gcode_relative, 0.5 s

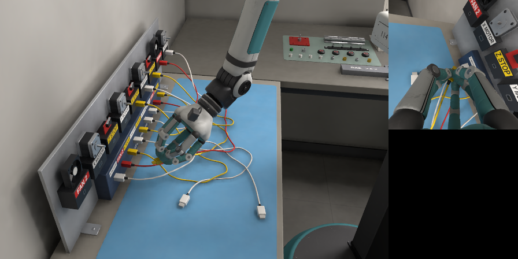R 711 27 119, 75 34 -57, 25 -94 -24, 6, tips 0 -10 144, 6 -2 142, 5 8 143, -4 14 145, -11 -9 145. Camera 723 708 688, -10 -80 -59, -99 14 -1

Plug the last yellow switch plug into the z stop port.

G91 G1 X28.3 Y-16.1 Z20.3 A-2.8 B0.0 C-25.7 S9.1
M100 (middle) 0.0 -0.5 -1.0
M100 (ring) 0.0 -0.5 -1.0
M100 (little) 0.5 0.0 -1.0
